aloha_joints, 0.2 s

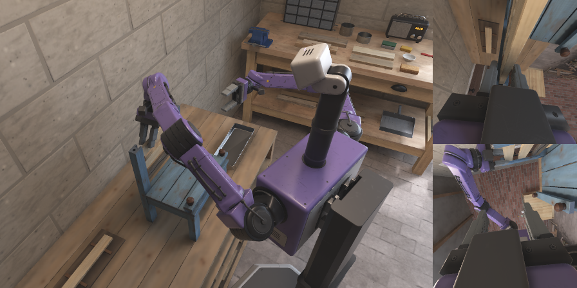R joints 95 58 79 89 28 -77 14, 528 -126 410, -10 100 0, 0 0 -100, 66. L joints 132 10 37 64 -8 -128 3, 568 239 392, -18 47 -86, -94 -35 0, 28. Torso joints 781. Base. Camera -212 657 1196, 51 -51 -69, -70 -71 0
[2.298, 0.175, 0.638, 1.112, -0.137, -2.227, 0.048, 0.30, 1.660, 1.015, 1.381, 1.557, 0.482, -1.344, 0.251, 0.71, 0.781, 0.000, 0.000, 0.000]

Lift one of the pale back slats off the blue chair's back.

[2.301, 0.178, 0.640, 1.119, -0.146, -2.218, 0.048, 0.30, 1.659, 1.015, 1.382, 1.557, 0.483, -1.344, 0.250, 0.71, 0.781, 0.000, 0.000, 0.000]
